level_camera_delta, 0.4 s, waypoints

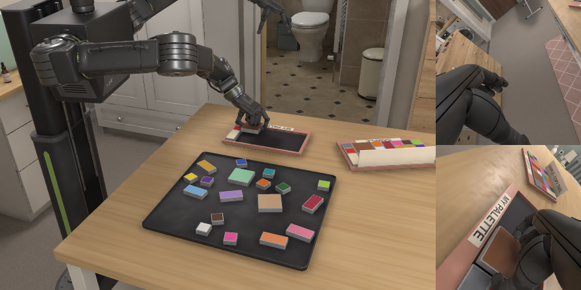R 77 626 1168, 0 100 0, 92 0 -40, 34, tips 12 7 95, 13 71 95, 5 38 53, -8 36 47, -18 35 43. L 171 405 1447, 0 100 0, -100 0 3, 81, tips 13 10 103, 18 -89 104, 3 -90 105, -11 -90 102, -24 -88 86. Base. Camera 1496, -2 50 86, 100 5 0

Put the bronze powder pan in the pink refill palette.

R498502503500500500485t499502500i500498500m500500501r500499501l500500500 L500500500 B500500500
